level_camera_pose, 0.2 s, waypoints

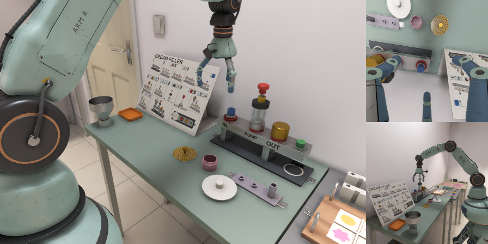R 125 260 762, 1 100 1, -40 0 92, 114, tips 0 -66 147, 56 33 147, -56 32 147. Base. Camera 519, 0 48 88, 100 0 0
R531565440501600501460500592114t500500500i500500500m500500500 B500500500

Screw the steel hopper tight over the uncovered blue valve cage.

R508569449501600500445500583115
